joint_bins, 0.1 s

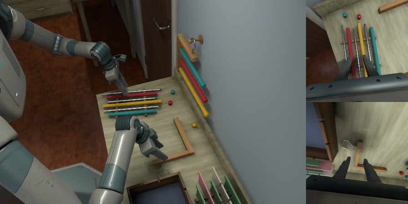R joints 32 37 -60 116 -157 86 -119, 566 -182 91, 45 1 -89, -2 100 0, 50. L joints 18 38 -40 125 -149 95 -140, 490 221 102, 30 -6 -95, -20 -98 0, 44. Torso joints 856. Base. Camera 428 -739 1029, 14 66 -74, 96 -27 -6

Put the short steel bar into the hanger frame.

127 127 127 125 127 125 127 76 128 127 127 125 127 126 127 33 128 128 128 128
